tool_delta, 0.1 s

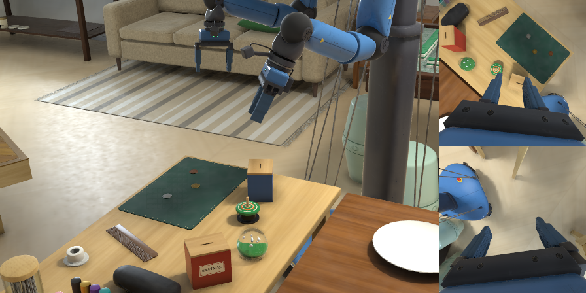R -48 571 1852, -7 99 -11, -98 -9 -19, 94. L 65 524 1308, -44 89 -9, -5 7 100, 44. Base. Camera 768, -2 42 91, 100 5 0

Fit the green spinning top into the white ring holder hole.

R500500500 L507463501506505483500 B500500500
